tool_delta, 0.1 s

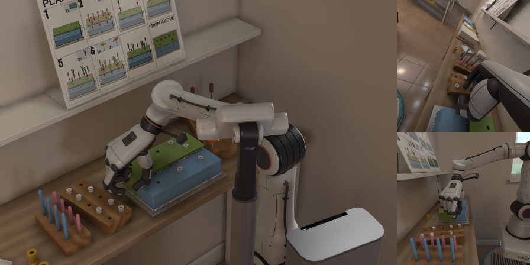R -197 1211 1414, -3 100 -3, -89 -3 -44, 9, tips 24 45 155, 25 89 157, 9 62 105, -14 57 94, -30 56 85. Base. Camera 1292, 0 58 81, 100 0 0

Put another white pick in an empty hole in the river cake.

R505527516499499500501t500500500i500500500m500501500l500500499 B500500500
